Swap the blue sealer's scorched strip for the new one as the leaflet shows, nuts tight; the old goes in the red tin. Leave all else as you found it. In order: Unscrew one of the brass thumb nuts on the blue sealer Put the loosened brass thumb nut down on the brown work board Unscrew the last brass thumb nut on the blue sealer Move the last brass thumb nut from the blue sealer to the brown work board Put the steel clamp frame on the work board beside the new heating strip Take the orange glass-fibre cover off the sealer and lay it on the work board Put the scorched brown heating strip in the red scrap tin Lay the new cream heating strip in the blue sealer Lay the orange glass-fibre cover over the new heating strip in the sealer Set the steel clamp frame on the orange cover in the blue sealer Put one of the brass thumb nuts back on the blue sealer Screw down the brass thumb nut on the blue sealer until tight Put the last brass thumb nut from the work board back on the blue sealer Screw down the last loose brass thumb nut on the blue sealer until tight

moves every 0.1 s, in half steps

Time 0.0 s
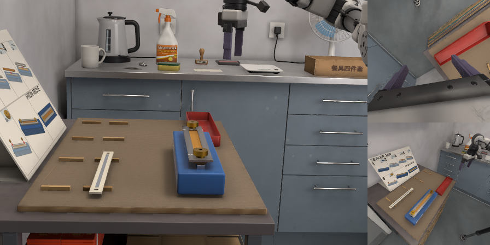C513 R538536609500600501465501406110e620503636

hold
B505498503
B517493511
B531487520
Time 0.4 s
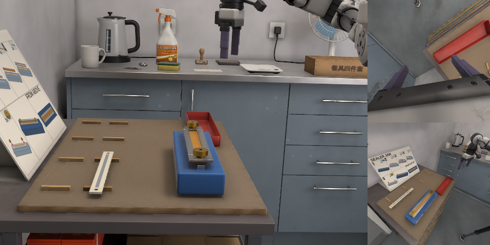C513 R533536609500600501467501406110e616503637

B540483525
B540483524
B531486519
B515493510
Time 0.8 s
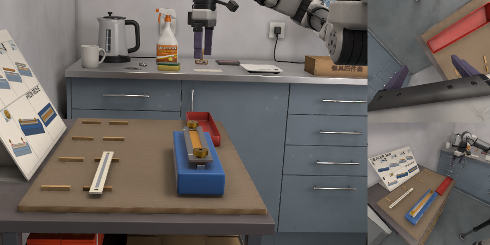C513 R516537611500600500473501404110e597503644

hold
hold
hold
hold
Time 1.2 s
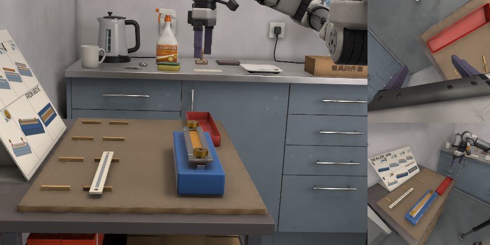C513 R516536611500600501473501404110e596503644

hold
hold
R499500478500506500497e499478496
R496502456500512500491e495456490
